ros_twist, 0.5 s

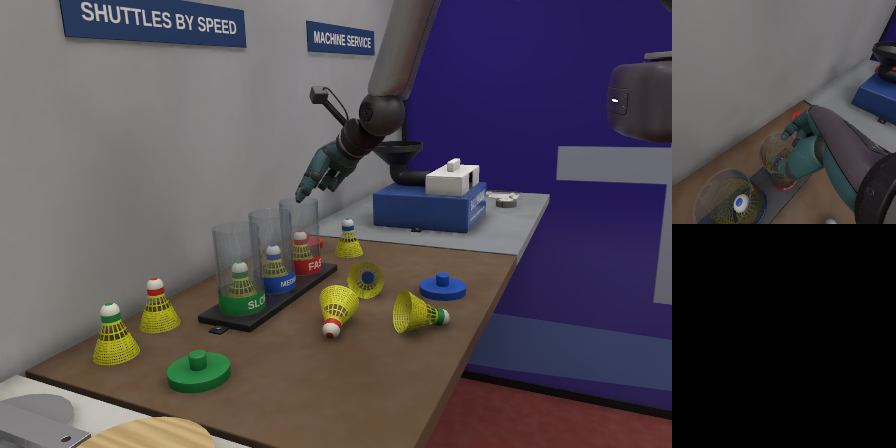R 665 -135 969, 56 26 -78, 43 -90 1, 17, tips 15 24 124, 15 69 126, 7 43 74, -10 40 66, -22 40 59. Base. Camera 229 798 1172, 35 -90 -25, -93 -36 -4

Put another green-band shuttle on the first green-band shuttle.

twist: {linear: {x: -0.171, y: 0.077, z: -0.017}, angular: {x: -0.01, y: 0.02, z: 0.09}}
gripper: {position: 0.023}
thumb: {thumb_x: 0.000, thumb_y: -0.007, thumb_z: 0.000}
index: {index_x: 0.000, index_y: 0.009, index_z: 0.000}
middle: {middle_x: 0.000, middle_y: 0.000, middle_z: 0.000}
ring: {ring_x: 0.000, ring_y: 0.000, ring_z: 0.000}
little: {little_x: 0.000, little_y: 0.000, little_z: 0.000}
cmd_vel: {linear: {x: 0.000, y: 0.000}, angular: {z: 0.000}}
